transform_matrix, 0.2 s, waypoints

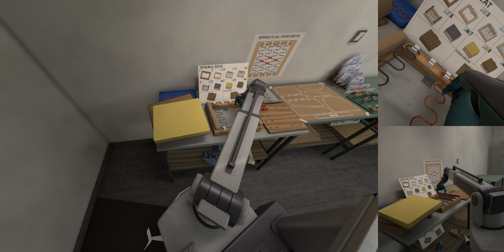R 423 -527 909, -13 6 -99, 90 -40 -15, 51, tips 15 -1 122, 15 95 121, 6 36 87, -9 31 78, -19 33 70. Base. Camera 19 129 1509, 55 -34 -76, -52 -85 0
matrix: 0.408 0.904 -0.131 0.423 0.913 -0.403 0.063 -0.527 0.005 -0.145 -0.989 0.909; gripper: 0.051; thumb: 0.015 -0.001 0.122; index: 0.015 0.095 0.121; middle: 0.006 0.036 0.087; ring: -0.009 0.031 0.078; little: -0.019 0.033 0.070
base: 0.000 0.000 0.000

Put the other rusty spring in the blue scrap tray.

matrix: 0.405 0.905 -0.131 0.421 0.914 -0.401 0.055 -0.529 -0.003 -0.142 -0.990 0.904; middle: 0.006 0.036 0.088; little: -0.018 0.033 0.071
